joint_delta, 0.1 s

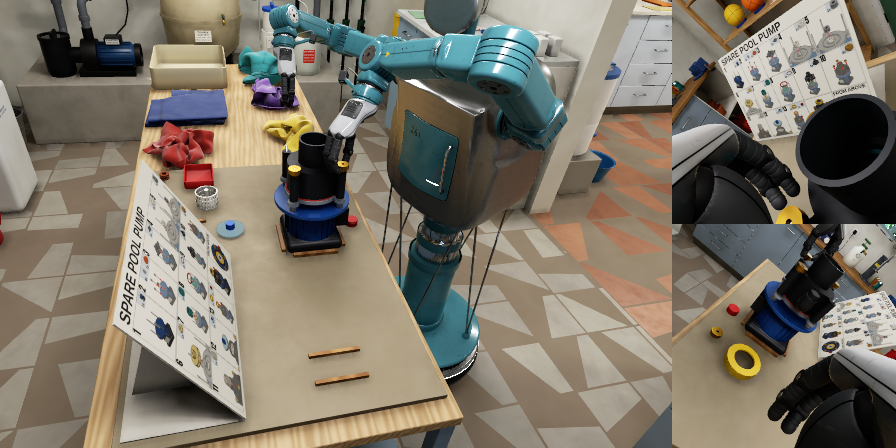R joints 135 104 -105 121 116 -82 -39, 346 -388 214, 0 0 -100, 51 86 0, 31, tips 15 23 125, 24 70 126, 6 70 125. L joints 137 14 -108 113 88 -88 119, 462 51 246, 0 0 -100, -91 -42 0, 31, tips 16 -24 124, 24 -70 125, 6 -69 125. Torso joints 246. Base. Camera 995 765 735, -48 -65 -59, -83 56 7

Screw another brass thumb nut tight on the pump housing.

R501500502504500500504501t500500500i499499499m500500500 L498521496510490502491501t500500500i500500500m500500500 B500500500
